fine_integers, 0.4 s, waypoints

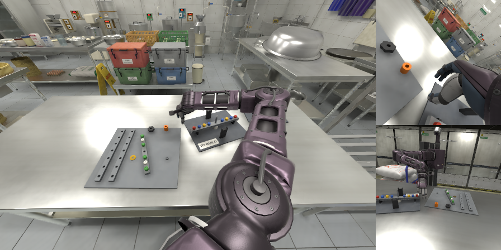R 441 -445 87, 3 -1 -100, 84 -54 3, 38, tips 13 14 104, 20 65 105, 5 65 106, -8 34 55, -18 33 50. Base. Head -52 44. Camera 100 -68 535, 44 -56 -70, -79 -61 0
44127,-44545,8659,27386,14906,283,3849,1253,1388,10440,2015,6484,10515,541,6510,10555,-807,3381,5528,-1812,3252,4983,0,0,0,-9091,7695

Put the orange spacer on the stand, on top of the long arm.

50799,-38720,5279,27453,14801,275,3860,1260,1397,10442,2011,6528,10516,543,6546,10553,-809,3418,5534,-1772,3229,4977,3,-7,-2,-9087,7695
